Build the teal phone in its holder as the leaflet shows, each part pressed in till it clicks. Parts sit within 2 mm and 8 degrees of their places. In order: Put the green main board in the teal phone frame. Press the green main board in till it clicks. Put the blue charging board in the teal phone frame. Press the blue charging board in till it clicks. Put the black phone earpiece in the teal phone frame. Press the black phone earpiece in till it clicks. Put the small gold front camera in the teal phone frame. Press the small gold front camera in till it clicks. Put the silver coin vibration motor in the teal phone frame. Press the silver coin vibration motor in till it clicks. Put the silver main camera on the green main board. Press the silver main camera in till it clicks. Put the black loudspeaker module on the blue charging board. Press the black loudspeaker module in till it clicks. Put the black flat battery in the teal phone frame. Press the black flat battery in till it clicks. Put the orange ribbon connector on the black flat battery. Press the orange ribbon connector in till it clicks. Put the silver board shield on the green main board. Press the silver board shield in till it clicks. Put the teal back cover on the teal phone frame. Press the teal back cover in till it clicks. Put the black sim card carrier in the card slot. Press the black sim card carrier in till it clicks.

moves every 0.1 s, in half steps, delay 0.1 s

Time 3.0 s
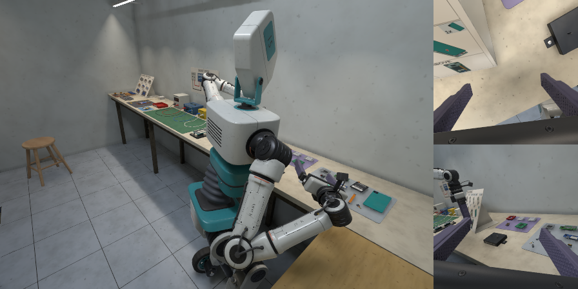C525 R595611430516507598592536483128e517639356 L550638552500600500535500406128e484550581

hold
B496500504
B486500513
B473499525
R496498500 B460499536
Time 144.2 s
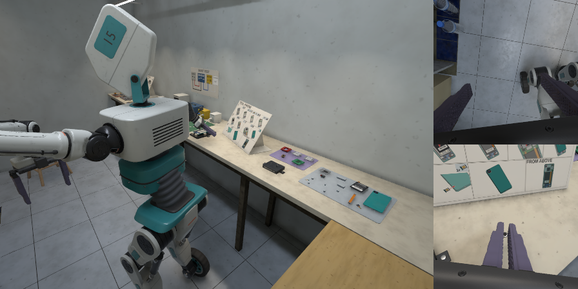C525 R492647608576565508511500401009e394610542 L333638416500600500551500586128e353550346

R425480560500466500500
R424488558502466499500
R424494558502464499500
R424500558500464500500
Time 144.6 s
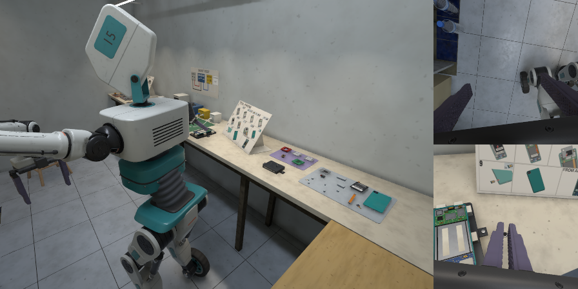C525 R475643621571564528537500407009e390607536 L333638416500600500551500586128e353550346

R424506558500466500500
R424514558500466500500
R429520554500466500500
R451526536501476502500
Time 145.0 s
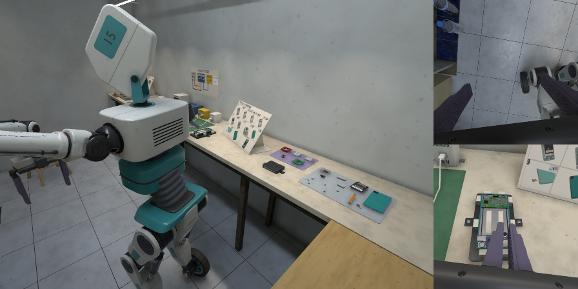C525 R458645634562564546560499420009e389607534 L333638416500600500551500586128e353550346

R476528519501488502500
R490518507
R498506501
hold
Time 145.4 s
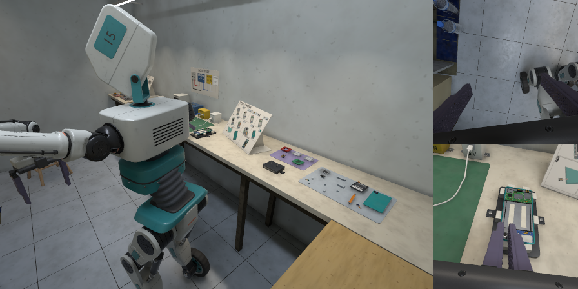C525 R453650638557564551566500425009e389609533 L333638416500600500551500586128e353550346

hold
hold
R504506504
R509512509
R507516505
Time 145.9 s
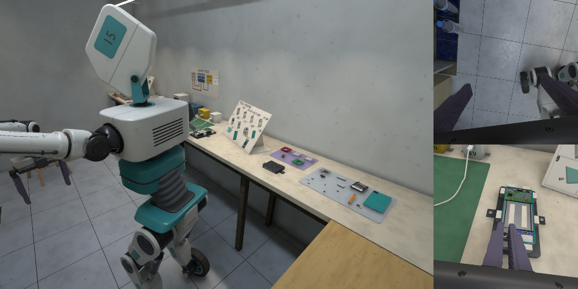C525 R454651639557564551566500425009e390609534 L333638416500600500551500586128e353550346

R503516501
R500512500
R500508500
hold
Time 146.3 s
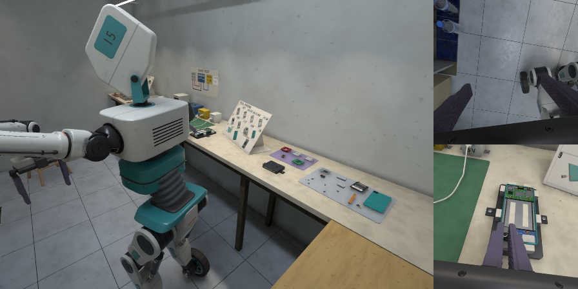C525 R454654639557564551566500425009e391611534 L333638416500600500551500586128e353550346

R500502500500500500507
R500502500
hold
hold
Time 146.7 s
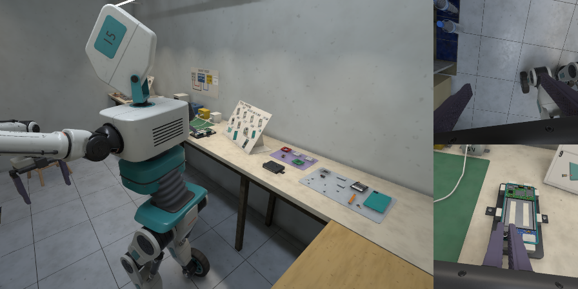C525 R454654639557564551566500425016e391611534 L333638416500600500551500586128e353550346

hold
hold
R500494500
R500488500500500500492
hold
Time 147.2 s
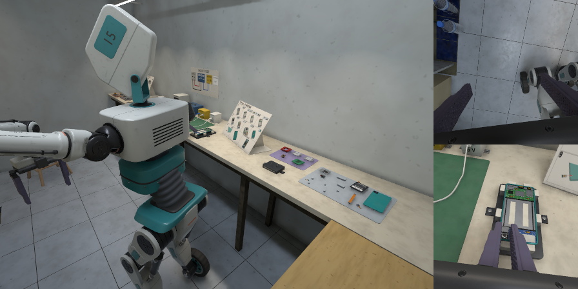C525 R454653639557564551566500425016e391610534 L333638416500600500551500586128e353550346

hold
hold
R498500501500500500495
hold
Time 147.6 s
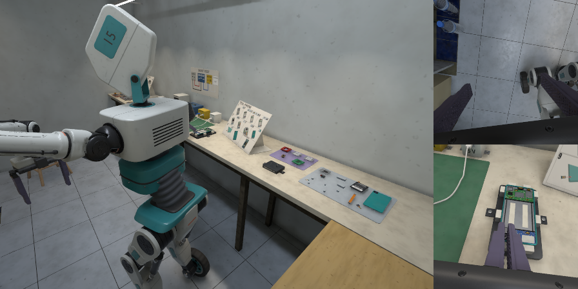C525 R454653639557564551566500425000e391610534 L333638416500600500551500586128e353550346

R500500500
hold
R502502499
R500504500
R500504500
R500504500
